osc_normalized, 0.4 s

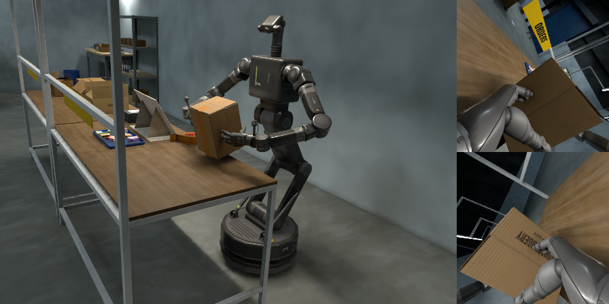R 370 -132 981, -46 88 12, 84 47 -26, 96, tips 15 -12 123, 21 102 125, 4 112 124, -13 107 122, -28 103 103. L 362 137 982, -41 -90 12, -87 43 26, 96, tips 15 12 123, 21 -106 124, 4 -106 126, -13 -106 122, -28 -104 102. Base. Camera 1457 1629 1491, -55 -77 -32, -82 57 5

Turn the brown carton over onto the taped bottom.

[0.026, 0.019, -0.008, -0.048, 0.433, -0.082, -1.00, 0.000, 0.000, 0.000, 0.000, 0.000, 0.000, 0.000, -0.023, 0.005, 0.000, 0.000, 0.000, 0.000, 0.000, 0.000, 0.040, -0.010, -0.009, 0.028, 0.436, 0.052, -1.00, 0.000, 0.000, 0.000, 0.000, 0.000, 0.000, -0.003, -0.003, -0.006, 0.000, 0.000, 0.000, 0.000, 0.000, 0.000, 0.000, 0.000, 0.000]
